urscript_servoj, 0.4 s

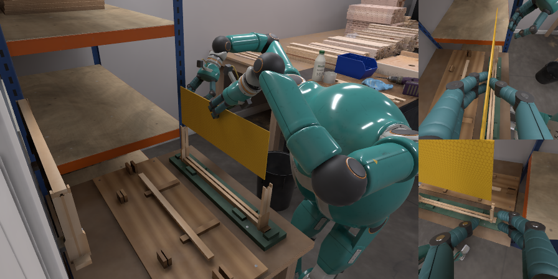R joints 103 131 -69 130 123 -53 82, 400 -347 248, 57 35 -74, 53 -85 0, 32, tips 0 -25 145, 12 24 147, -12 24 146. L joints 111 45 -45 111 -90 74 -69, 425 -100 312, 25 -66 -70, -95 -29 -7, 0, tips 0 8 145, 12 -5 147, -12 -6 146. Torso joints 438. Base. Camera 753 637 676, -33 -80 -50, -93 38 0
servoj([1.8053, 2.2909, -1.2100, 2.2721, 2.1466, -0.9260, 1.4283]) # right
rq_move(191) # right
set_thumb([0.000, -0.025, 0.145]) # right
set_index([0.012, 0.024, 0.147]) # right
set_middle([-0.012, 0.024, 0.146]) # right
servoj([1.9321, 0.7795, -0.7926, 1.9319, -1.5674, 1.2932, -1.2128]) # left
rq_move(255) # left
set_thumb([0.000, 0.008, 0.145]) # left
set_index([0.012, -0.005, 0.147]) # left
set_middle([-0.012, -0.006, 0.146]) # left
set_torso([0.438])
set_base([0.000, 0.000, 0.0000])

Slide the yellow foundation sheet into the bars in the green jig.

set_index([0.012, 0.023, 0.147]) # right
servoj([1.9403, 0.7737, -0.7924, 1.9638, -1.5710, 1.2954, -1.1722]) # left
rq_move(254) # left
set_thumb([0.000, -0.012, 0.134]) # left
set_index([0.012, 0.011, 0.139]) # left
set_middle([-0.012, 0.007, 0.139]) # left
set_base([0.000, 0.000, 0.0001])
